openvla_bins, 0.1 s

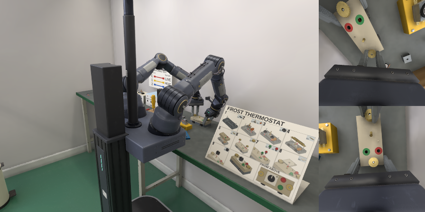R 339 110 1500, -28 75 60, 76 -21 61, 66. L 267 61 1581, 0 95 31, -99 4 -10, 22. Base. Camera 612, 0 -95 -31

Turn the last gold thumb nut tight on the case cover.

128 128 128 128 128 128 141 128 128 128 129 145 134 39 128 128 128
